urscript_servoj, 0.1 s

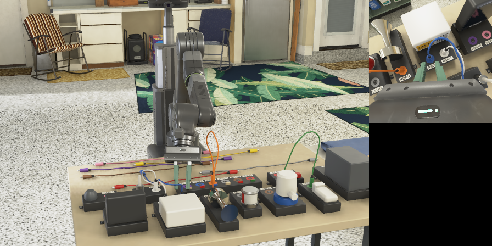R joints 8 44 68 -10 37 17, 740 -186 75, 50 -18 -85, -33 -94 0, 24. Torso joints 328. Base. Camera 2094 -545 710, -92 25 -30, 27 96 -1
servoj([0.1428, 0.7623, 1.1893, -0.1756, 0.6418, 0.3019])
rq_move(200)
set_torso([0.328])
set_base([0.000, 0.000, 0.0000])

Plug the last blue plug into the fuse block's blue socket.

servoj([0.1779, 0.7290, 1.1236, -0.0467, 0.9181, 0.1182])
set_base([0.000, 0.000, -0.0001])
